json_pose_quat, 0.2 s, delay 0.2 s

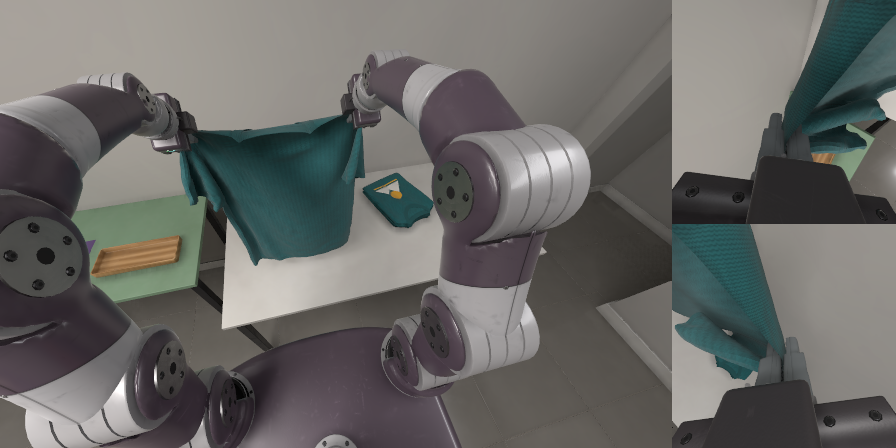R 573 -194 1551, 73 0 -68, 68 0 73, 6. L 573 192 1552, 74 1 -68, -68 0 -74, 7. Base. Camera 19 -19 1860, 60 -14 -79, -23 -97 0
{"right": {"position": [0.573, -0.194, 1.551], "rotation": [0.282, 0.646, 0.650, 0.284], "gripper": 0.006}, "left": {"position": [0.573, 0.192, 1.552], "rotation": [0.286, -0.650, 0.646, -0.282], "gripper": 0.007}, "base": [0.000, 0.000, 0.000]}

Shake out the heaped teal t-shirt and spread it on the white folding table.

{"right": {"position": [0.569, -0.192, 1.554], "rotation": [0.284, 0.645, 0.650, 0.284], "gripper": 0.005}, "left": {"position": [0.568, 0.194, 1.554], "rotation": [0.287, -0.649, 0.645, -0.283], "gripper": 0.004}}
